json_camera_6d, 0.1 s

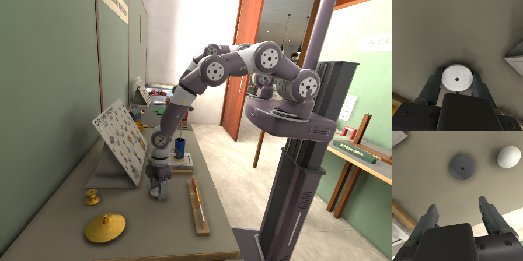R -125 -20 1166, -11 94 33, 14 -32 94, 78. L -144 229 723, -11 93 34, -61 -33 72, 55. Base. Camera 484, 11 -94 -33
{"right": {"position": [-0.125, -0.020, 1.166], "rotation": [-0.984, -0.151, 0.096, 0.141, -0.316, 0.938], "gripper": 0.078}, "left": {"position": [-0.144, 0.229, 0.723], "rotation": [-0.789, 0.127, -0.602, -0.605, -0.332, 0.723], "gripper": 0.055}, "base": [0.000, 0.000, 0.000]}

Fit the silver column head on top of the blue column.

{"right": {"position": [-0.125, -0.020, 1.166], "rotation": [-0.984, -0.151, 0.096, 0.140, -0.316, 0.938], "gripper": 0.078}, "left": {"position": [-0.140, 0.202, 0.719], "rotation": [-0.789, 0.125, -0.602, -0.605, -0.333, 0.723], "gripper": 0.045}, "base": [0.000, 0.000, 0.000]}
